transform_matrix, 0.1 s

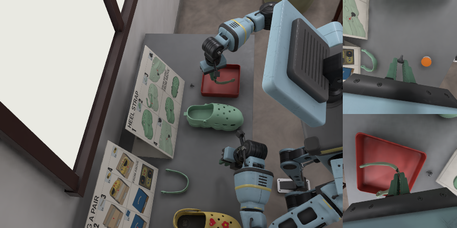R 470 -379 65, 1 -1 -100, 92 38 0, 4. L 441 56 66, 48 -16 -86, -86 11 -50, 15. Base. Camera 475 583 1341, 13 -51 -85, -99 -3 -13
right matrix: -0.385 0.923 0.007 0.470 0.923 0.385 -0.014 -0.379 -0.016 0.001 -1.000 0.065; gripper: 0.004
left matrix: -0.175 -0.860 0.479 0.441 -0.980 0.108 -0.164 0.056 0.089 -0.499 -0.862 0.066; gripper: 0.015
base: 0.000 0.000 0.000

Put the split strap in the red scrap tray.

right matrix: -0.385 0.923 0.019 0.475 0.923 0.385 -0.014 -0.374 -0.020 0.013 -1.000 0.045; gripper: 0.006
left matrix: -0.175 -0.860 0.479 0.441 -0.980 0.108 -0.164 0.057 0.089 -0.499 -0.862 0.066; gripper: 0.000
